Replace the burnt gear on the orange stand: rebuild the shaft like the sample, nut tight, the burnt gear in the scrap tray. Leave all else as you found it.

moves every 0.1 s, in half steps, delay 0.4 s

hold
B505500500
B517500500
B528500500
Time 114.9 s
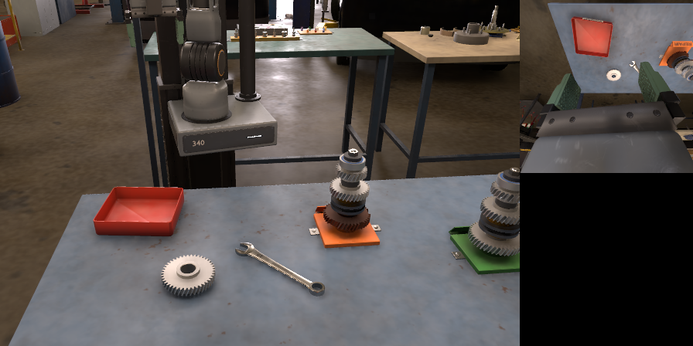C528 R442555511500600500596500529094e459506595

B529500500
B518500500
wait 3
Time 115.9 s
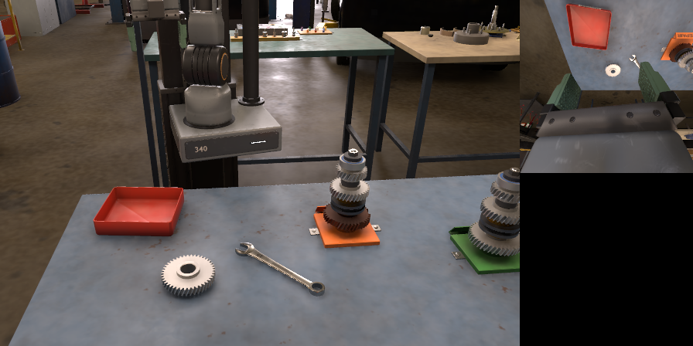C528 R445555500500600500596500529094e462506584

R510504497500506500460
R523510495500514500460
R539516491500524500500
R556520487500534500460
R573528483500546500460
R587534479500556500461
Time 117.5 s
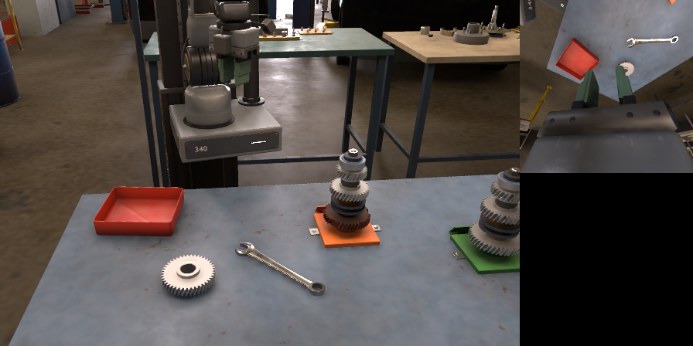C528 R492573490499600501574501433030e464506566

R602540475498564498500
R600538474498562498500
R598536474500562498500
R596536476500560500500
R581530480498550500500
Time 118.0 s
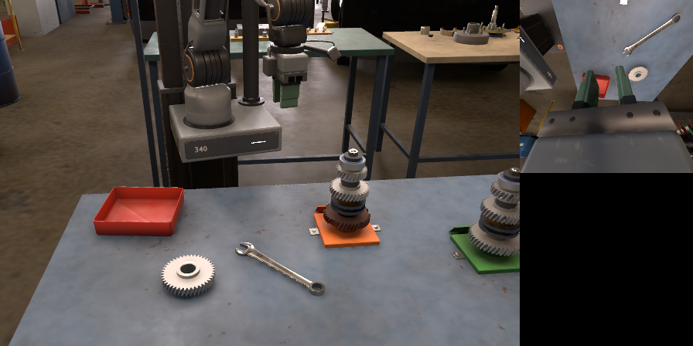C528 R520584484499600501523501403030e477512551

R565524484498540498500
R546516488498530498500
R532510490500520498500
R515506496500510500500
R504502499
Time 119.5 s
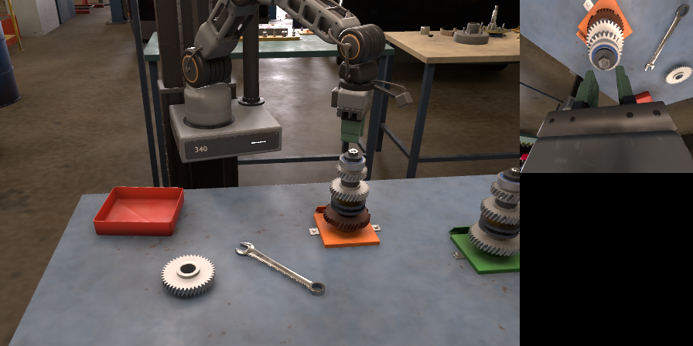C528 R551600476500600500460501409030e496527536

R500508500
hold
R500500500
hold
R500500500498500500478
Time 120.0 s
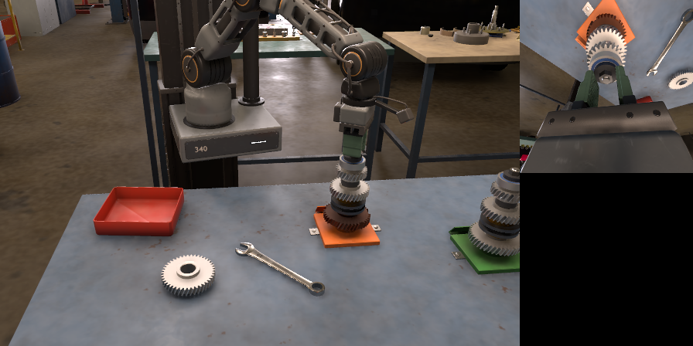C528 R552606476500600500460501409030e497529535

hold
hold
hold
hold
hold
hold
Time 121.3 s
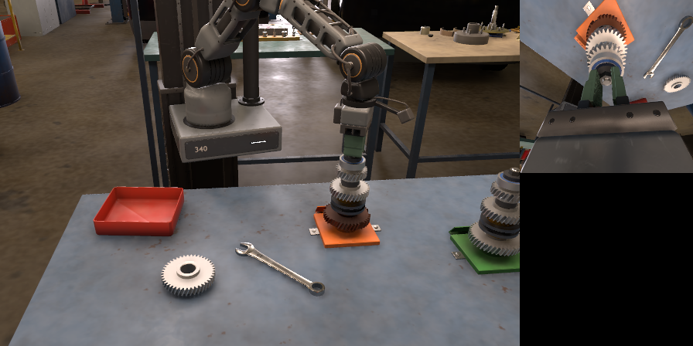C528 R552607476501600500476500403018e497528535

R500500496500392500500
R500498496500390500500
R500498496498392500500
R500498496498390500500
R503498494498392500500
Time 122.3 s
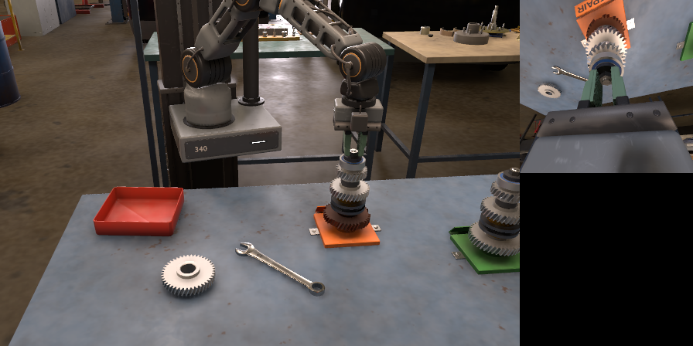C528 R552606477500600501599500513018e497528535

R505498495498392498500
R505498495498392498500
R504498497498394498500
R504498497498392498500
R504498497498392498500
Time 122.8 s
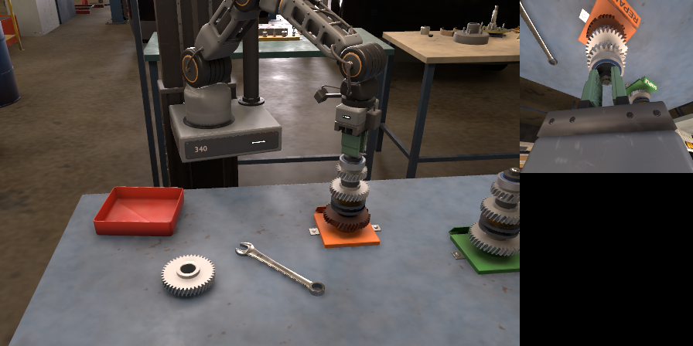C528 R552606477500600501542500591018e498528535

R504498497500392498500
R504498497500392498500
R504498499500392498500
R504498499500390498500
R504498499500392498500
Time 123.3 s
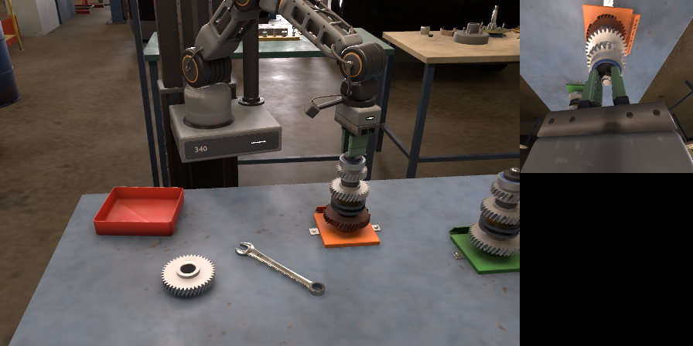C528 R552606476500600500447500585018e498528535

R504498499500392498500
R504498499500394498500
R502498498500412498500
R502498498500436498500
R502498498500464498500
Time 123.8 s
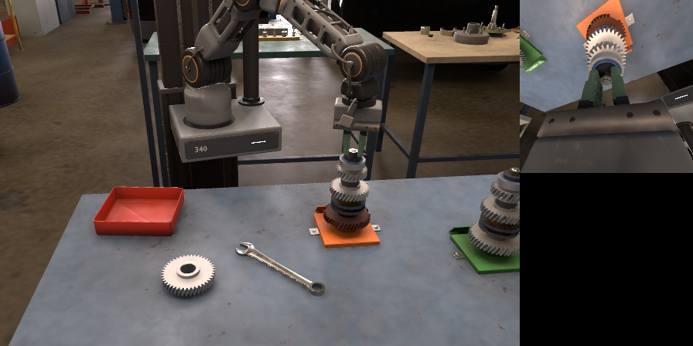C528 R552606476500600500400500502018e498528535

hold
hold
R502498500500500498510
hold
hold
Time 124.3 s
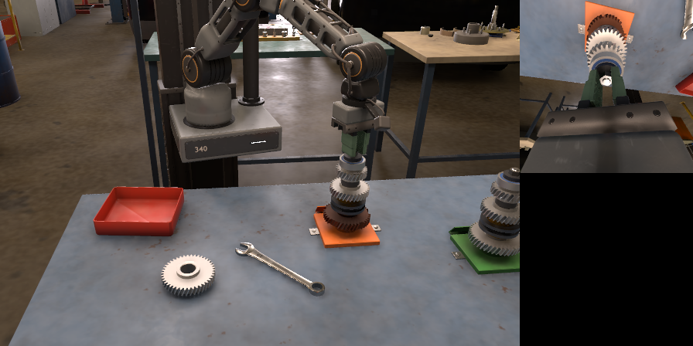C528 R552606476500600500411500454018e497528535

hold
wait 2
R500500500502504500500
R500500500502522500500
R500500498500546500500
R498500500500576500500
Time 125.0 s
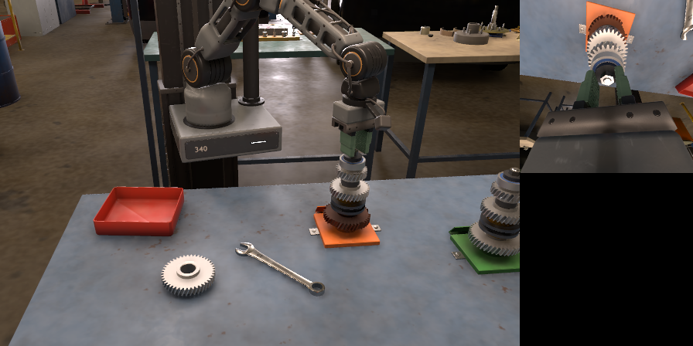C528 R553606476501600500411501454028e497528536

R500500500500598500500
R500502500500604500500
R500502500500608500500
R500500500500608500500
R500500500502608500500
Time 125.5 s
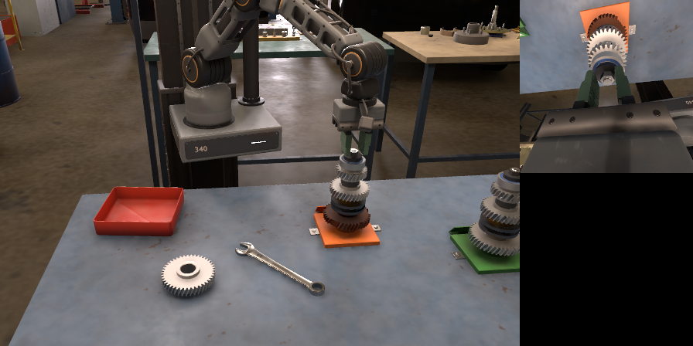C528 R552606476501600500400501505028e497528535

R500500500502608500500
R500500500500608500500
R500500500500606500500
R500500500500606500500
R498500500500608500500
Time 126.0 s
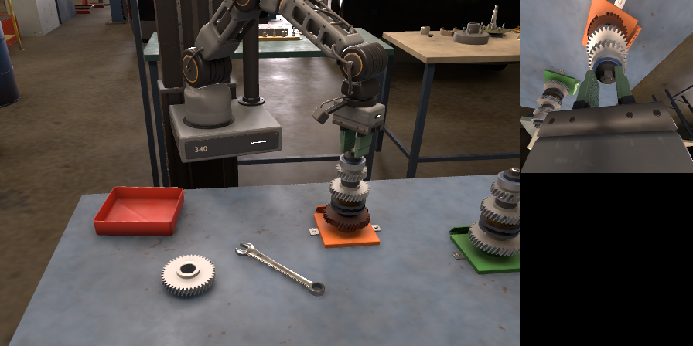C528 R553606476501600500451500587028e498529535

R500500500500610500500
R500500500502608500500
R500502500502608498500
R500502500500608500500
R500500500500608500500
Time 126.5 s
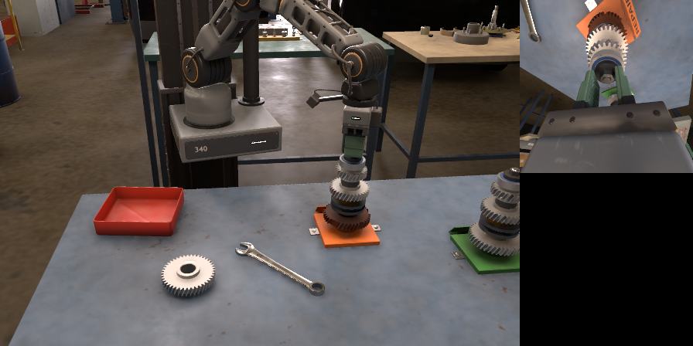C528 R552606476500600500547500588028e498528535

R500500500500606500500
R498500500500608500500
R500500500500608500500
R500500500500608500500
R500500500500608500500
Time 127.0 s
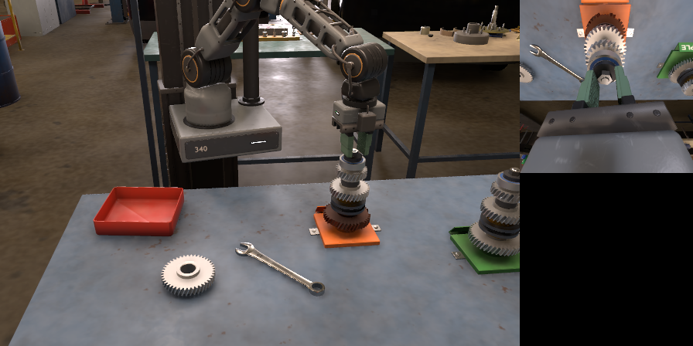C528 R553607476500600500600500509028e498529535

R500500500500608498500
R500500500500608498500
R500500500502604500500
R500500500502586500500
R500500500500564500500
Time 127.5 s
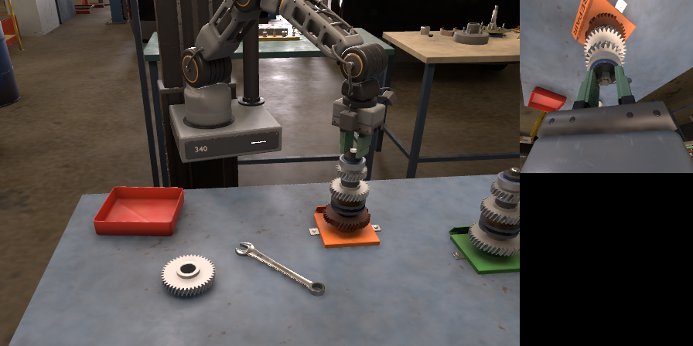C528 R553607476501600500561499421028e498529535

R498500500500534500500
R500500500500510500500
hold
hold
R500500500500500500485
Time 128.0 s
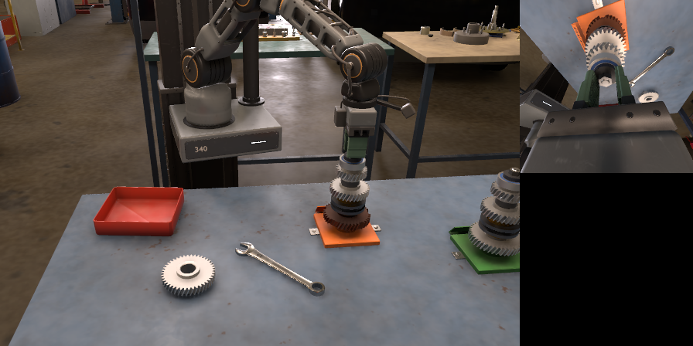C528 R552607476501600500496500400028e498529535

hold
hold
hold
hold
hold
R498500498498496500492
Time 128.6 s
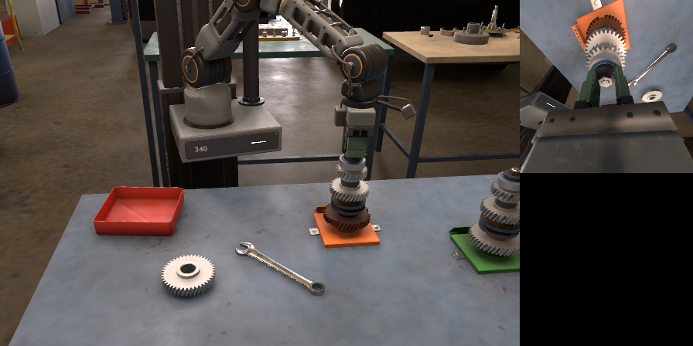C528 R553607476501600500496500400018e498529535

R498500498498476500500
R498500498498452500500
R498500498498424500500
R499500496498402500500
R499500496498392500500
R501500496498392500500
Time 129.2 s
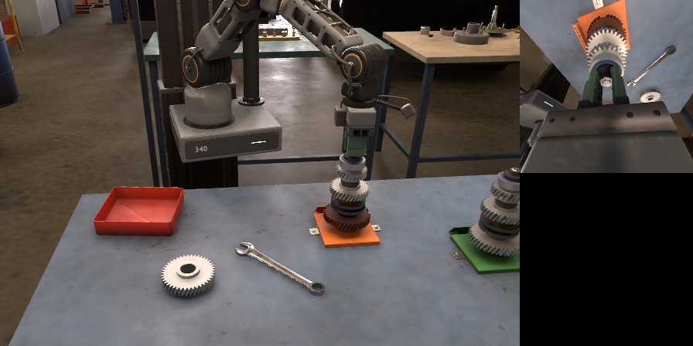C528 R553607476501600500508500400018e498529535

R501500494498392498500
R501500494498390498500
R501500494498390498500
R501500492498390498500
R503500492498392498500
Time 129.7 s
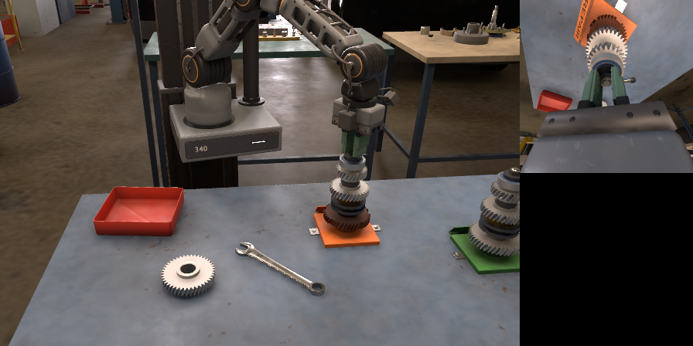C528 R552607477500600501583500444018e498529535

R503498492498390498500
R505498493498390498500
R505498493498392498500
R505498493500390498500
R505498495500390498500
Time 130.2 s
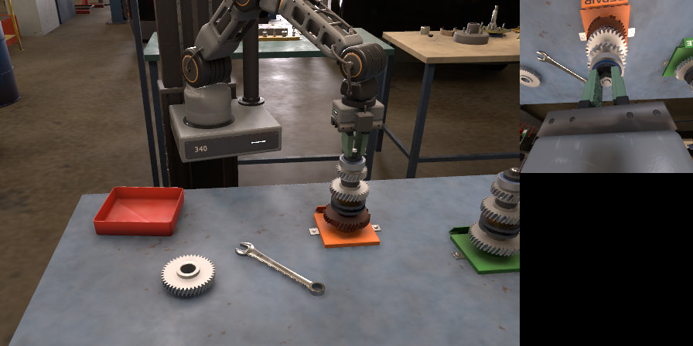C528 R552607477500600500595500530018e498529535

R507498495500392498500
R507498495500392498500
R506498497500390498500
R506498497500390498500
R506498497500390498500
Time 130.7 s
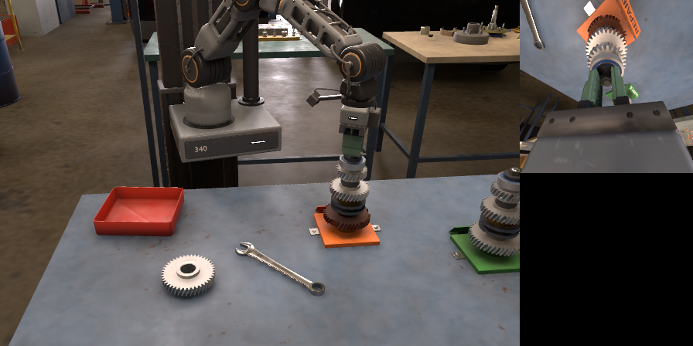C528 R552606477499600500525500597018e497528535

R506498499500390498500
R506498499500392498500
R504498500500392498500
R504498500500390498500
R504498500500394500500
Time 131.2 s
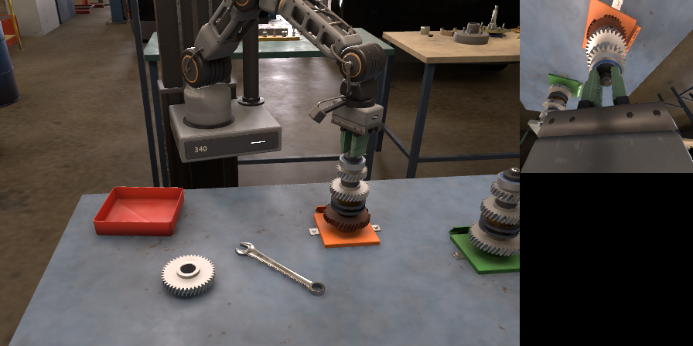C528 R552606476500600500432500573018e497528535

R504498500500412500500
R502498500500434500500
R502498500500464500500
hold
R502498500500498500500
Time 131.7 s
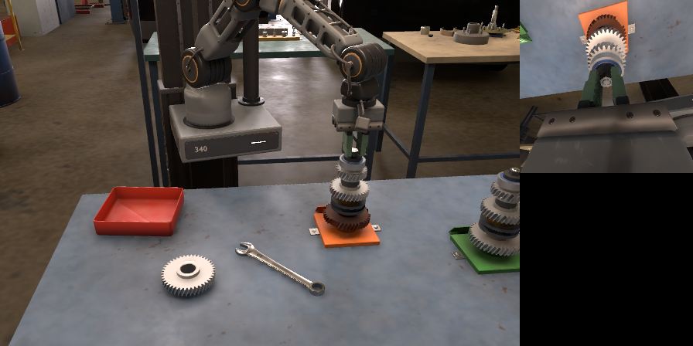C528 R552606476500600500403500475018e498528535

hold
R502498500500500500510
hold
hold
hold
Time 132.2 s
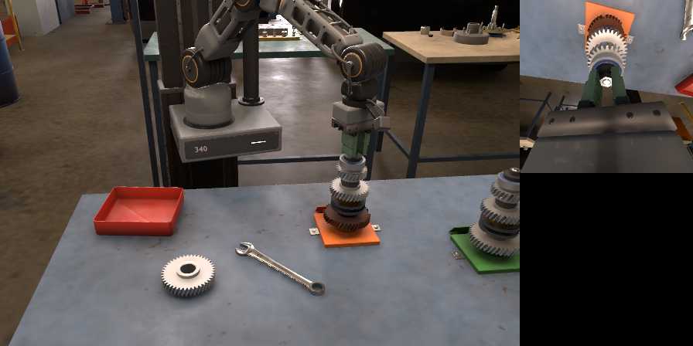C528 R552606476500600500411500454018e498528535

R498500500500504500500
R498500500500522500500
R500500500500548500500
R500500500502576500500
R500500500502596498500
R500500500500604500500
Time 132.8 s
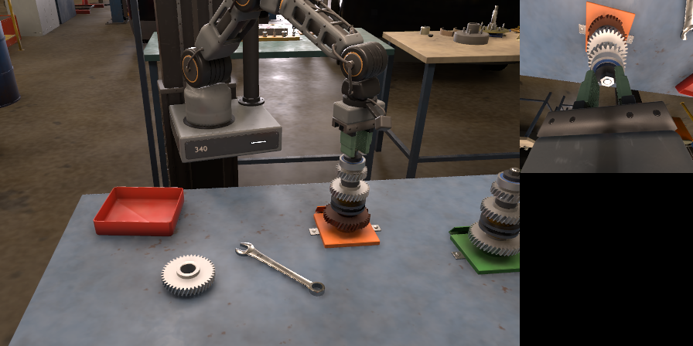C528 R552606476500600500410500457028e498528535

R500500502500608500500
R500500500500608500500
R500500500500610500500
R500500500500610500500
R500500500502608500500
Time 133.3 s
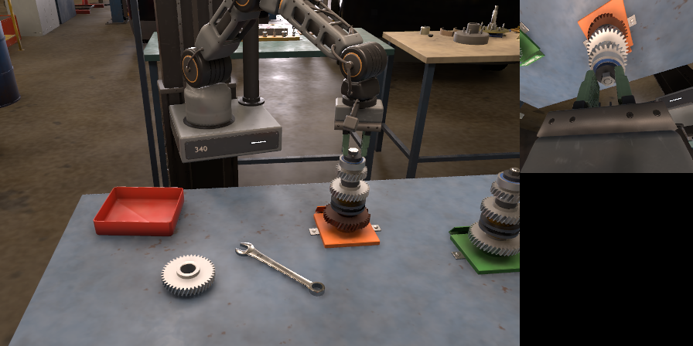C528 R553606476500600500406500534028e498528535

R498500500502606500500
R498500500500606500500
R500500500500608500500
R502500500500608500500
R500500500500608500500
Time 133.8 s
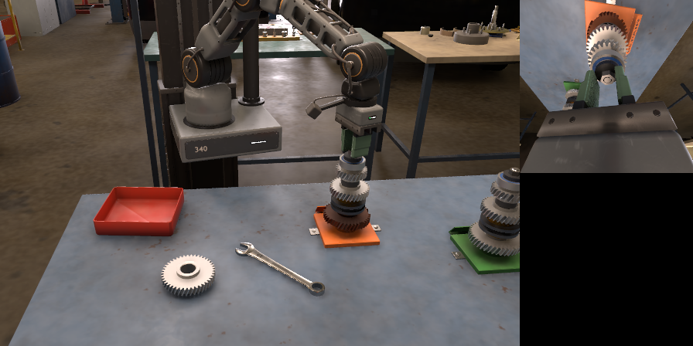C528 R553606476501600500478500598028e498529535

R500500500500606500500
R500500500500608498500
R500500500500606498500
R498500500502608500500
R500500500502610500500
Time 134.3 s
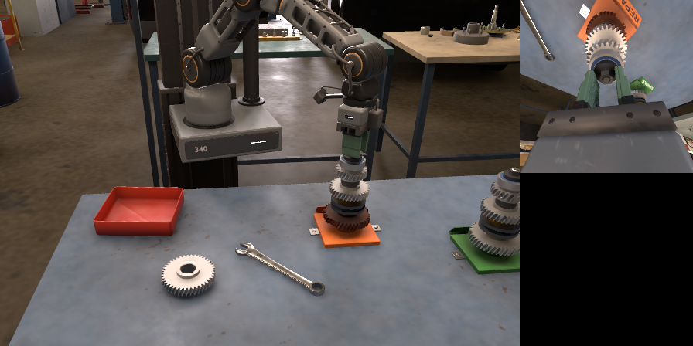C528 R553606476500600500571500571028e498528535

R500500500500608500500
R500500500500606500500
R500500500500606500500
R500500500500608500500
R500500500500608500500
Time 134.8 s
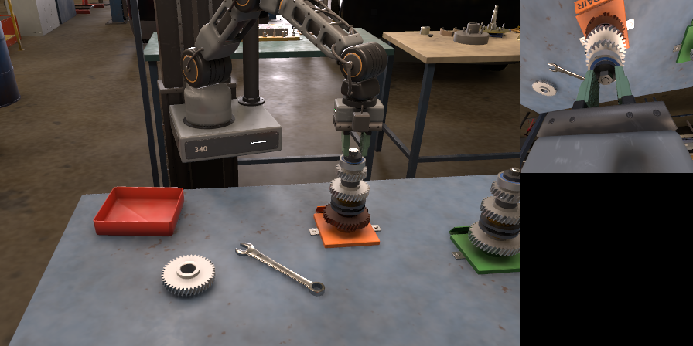C528 R553606476501600500597499478028e498529535

R500500500500604498500
R500500500500588498500
R500500500500564500500
R500500500500534500500
R500500500500512500500
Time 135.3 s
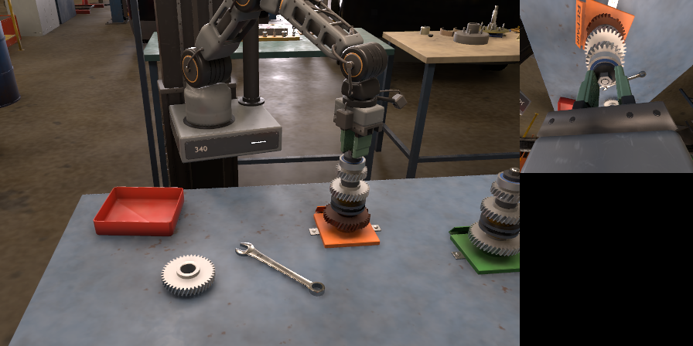C528 R553606476500600500535500406028e498529535

hold
hold
R500500500500498500485
hold
hold
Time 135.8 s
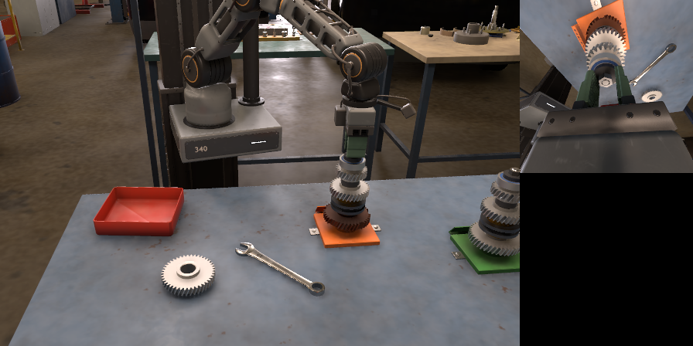C528 R553606476501600500495500400028e498528535

hold
hold
R500500498500500500500
R500500498500496500492
R500500498500478500500
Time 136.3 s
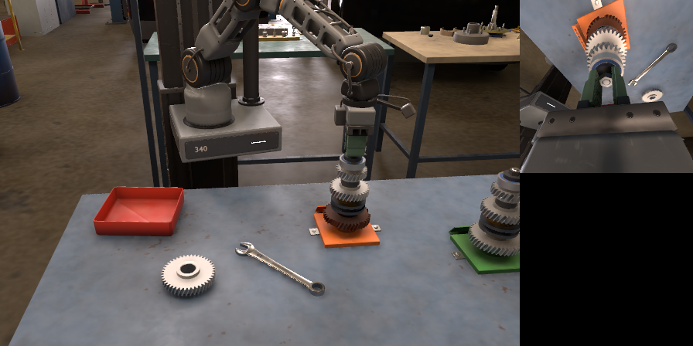C528 R553606476501600500496500400018e498528535

R498498498500452500500
R498498498500424500500
R499498496500402500500
R501498496498394500500
R501498496498392500500
R501498494498392500500
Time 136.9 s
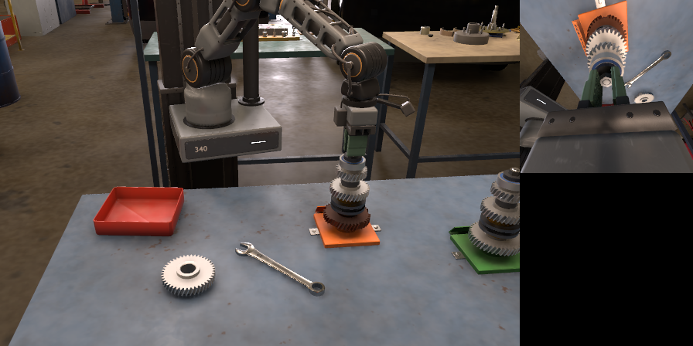C528 R553606476501600500521500402018e497528535

R501498494498390500500
R501498494498392500500
R503498494498392500500
R503498494498390500500
R503498492498390498500
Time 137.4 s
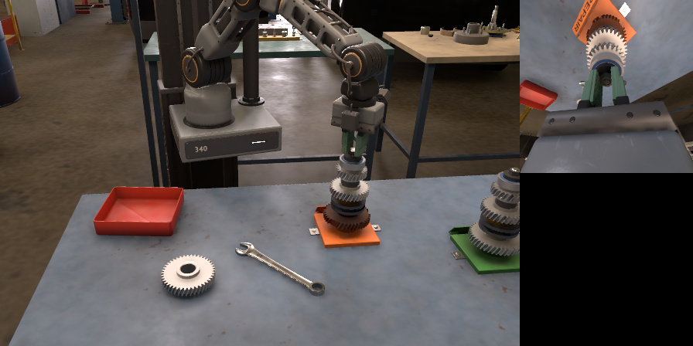C528 R552606477500600501593500462018e497528535

R503498492498390498500
R505498493498390498500
R505498495498392498500
R505498495498392498500
R507498495498392498500
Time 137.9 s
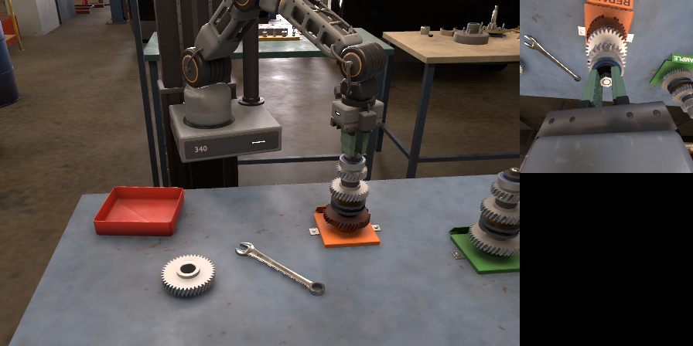C528 R552606477500600501581500558018e497528535

R507498495498390498500
R506498497498392498500
R506498497500392498500
R506498497500390498500
R506498499500390498500
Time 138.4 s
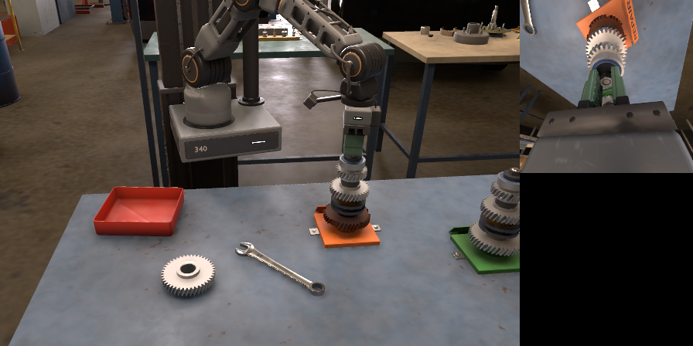C528 R552606476499600500495500600018e497528535

R504498499500390498500
R504498499500392498500
R504498500500390498500
R504498500500394498500
R504498500500412498500
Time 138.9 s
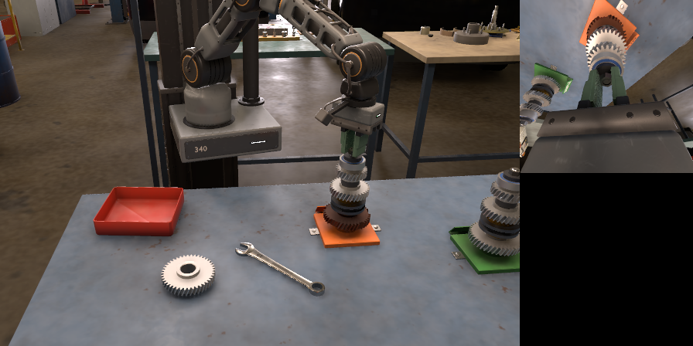C528 R552606476500600500413500550018e497528535

R502498500500434498500
R502498500500464498500
hold
hold
R502498500500500500510
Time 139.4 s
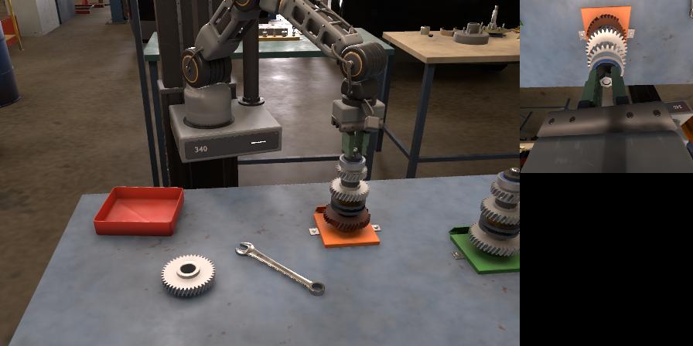C528 R552606476500600500405500469018e497528535

hold
hold
hold
R498500500502504500500
R498500500502522500500
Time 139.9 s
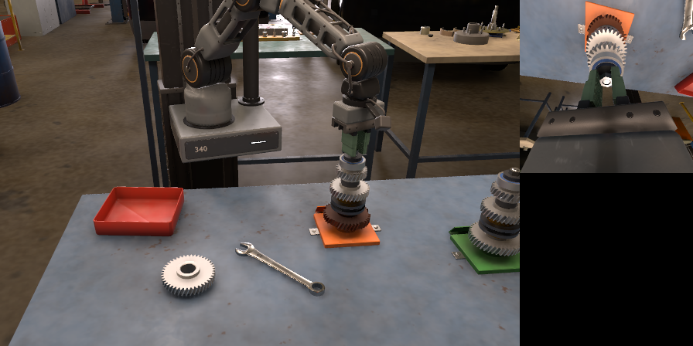C528 R553606476500600499411500454023e498528535

R500500500500548498500
R500500500500576500500
R500500500500596500500
R500500500500604500500
R500500500500608500500
